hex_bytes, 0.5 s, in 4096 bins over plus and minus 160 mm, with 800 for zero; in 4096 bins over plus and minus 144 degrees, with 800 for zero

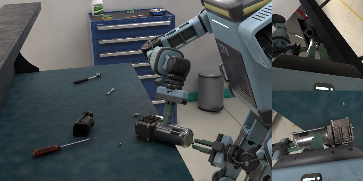R 80 612 1331, -26 90 -35, -82 -2 57, 0. L 188 698 1297, -81 -1 59, -45 65 -61, 14. Base. Camera 697, -2 34 94, 100 5 0

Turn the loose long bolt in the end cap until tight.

800800800800800800FFF7FA7EC80B7FD805732FFF800800800
